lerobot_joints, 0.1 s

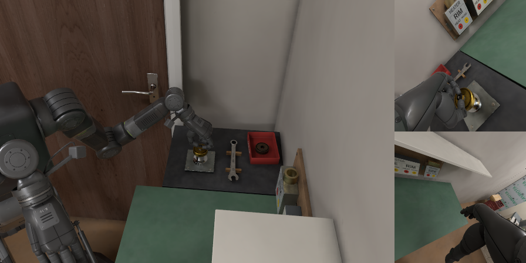R joints 117 6 -88 95 -100 91 -92, 427 82 378, 0 0 -100, 100 0 0, 96, tips 15 -12 123, 21 106 124, 4 106 125, -13 107 122, -28 104 102. L joints -20 19 83 110 45 -91 -25, 93 645 78, 0 0 -100, -81 -59 0, 5, tips 17 -32 106, 18 -60 108, 6 -45 63, -10 -43 56, -22 -42 51. Torso joints 364. Base. Camera 884 71 1059, -60 42 -68, 57 82 0
{"right_j1.pos": 116.9, "right_j2.pos": 5.8, "right_j3.pos": -88.4, "right_j4.pos": 94.5, "right_j5.pos": -100.0, "right_j6.pos": 91.4, "right_j7.pos": -91.6, "right_grip.pos": 100, "right_thumb_x.pos": 14.9, "right_thumb_y.pos": -12.0, "right_thumb_z.pos": 123.1, "right_index_x.pos": 21.1, "right_index_y.pos": 105.6, "right_index_z.pos": 124.2, "right_middle_x.pos": 3.9, "right_middle_y.pos": 106.3, "right_middle_z.pos": 125.3, "right_ring_x.pos": -12.5, "right_ring_y.pos": 106.7, "right_ring_z.pos": 121.6, "right_little_x.pos": -28.2, "right_little_y.pos": 104.3, "right_little_z.pos": 102.2, "left_j1.pos": -20.1, "left_j2.pos": 19.3, "left_j3.pos": 83.3, "left_j4.pos": 110.3, "left_j5.pos": 45.2, "left_j6.pos": -91.0, "left_j7.pos": -25.3, "left_grip.pos": 6, "left_thumb_x.pos": 16.8, "left_thumb_y.pos": -32.4, "left_thumb_z.pos": 106.3, "left_index_x.pos": 18.0, "left_index_y.pos": -60.3, "left_index_z.pos": 108.0, "left_middle_x.pos": 6.3, "left_middle_y.pos": -45.3, "left_middle_z.pos": 63.1, "left_ring_x.pos": -10.3, "left_ring_y.pos": -42.8, "left_ring_z.pos": 55.9, "left_little_x.pos": -22.2, "left_little_y.pos": -42.0, "left_little_z.pos": 51.4, "t1.pos": 364.5, "forward.pos": 0.0, "left.pos": 0.0, "turn_left.pos": 0.0}

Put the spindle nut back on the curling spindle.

{"right_j1.pos": 117.0, "right_j2.pos": 5.8, "right_j3.pos": -88.4, "right_j4.pos": 94.5, "right_j5.pos": -100.0, "right_j6.pos": 91.4, "right_j7.pos": -91.7, "right_grip.pos": 100, "right_thumb_x.pos": 14.9, "right_thumb_y.pos": -12.0, "right_thumb_z.pos": 123.1, "right_index_x.pos": 21.1, "right_index_y.pos": 105.6, "right_index_z.pos": 124.3, "right_middle_x.pos": 3.9, "right_middle_y.pos": 106.3, "right_middle_z.pos": 125.3, "right_ring_x.pos": -12.6, "right_ring_y.pos": 106.7, "right_ring_z.pos": 121.6, "right_little_x.pos": -28.2, "right_little_y.pos": 104.3, "right_little_z.pos": 102.2, "left_j1.pos": -25.7, "left_j2.pos": 26.8, "left_j3.pos": 83.3, "left_j4.pos": 98.3, "left_j5.pos": 64.1, "left_j6.pos": -95.6, "left_j7.pos": -49.9, "left_grip.pos": 0, "left_thumb_x.pos": 16.3, "left_thumb_y.pos": -35.8, "left_thumb_z.pos": 104.3, "left_index_x.pos": 19.0, "left_index_y.pos": -53.8, "left_index_z.pos": 104.7, "left_middle_x.pos": 6.3, "left_middle_y.pos": -45.4, "left_middle_z.pos": 63.0, "left_ring_x.pos": -10.5, "left_ring_y.pos": -43.1, "left_ring_z.pos": 55.9, "left_little_x.pos": -21.6, "left_little_y.pos": -41.5, "left_little_z.pos": 52.0, "t1.pos": 364.1, "forward.pos": -0.1, "left.pos": 0.0, "turn_left.pos": 0.0}
